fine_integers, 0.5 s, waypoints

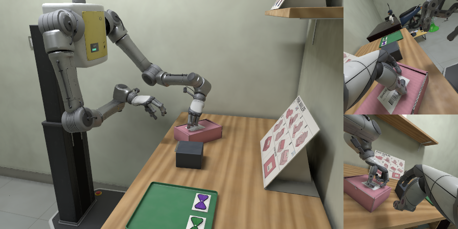R 428 -2 952, 61 3 -79, 71 -46 54, 53, tips 13 16 134, 26 85 135, 7 86 135, -11 43 71. L 573 40 878, -24 -7 -97, -9 99 -5, 11, tips 17 -32 123, 18 -70 124, 7 -47 80, -11 -44 71. Base. Camera 764 -1250 1430, -20 92 -35, 98 21 -1
42845,-241,95194,23043,14184,8145,5329,1294,1600,13367,2599,8491,13535,675,8607,13495,-1061,4340,7110,57350,4021,87840,1269,-28968,871,1052,1650,-3179,12307,1815,-7033,12416,707,-4669,8011,-1090,-4356,7130,0,0,0

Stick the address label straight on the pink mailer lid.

42840,-271,95168,23043,14182,8147,5308,1304,1575,13368,2597,8509,13536,671,8614,13491,-1059,4340,7120,57164,3858,87650,1276,-28942,884,1095,1674,-3115,12236,1752,-7093,12356,704,-4677,7991,-1089,-4354,7057,-27,6,4
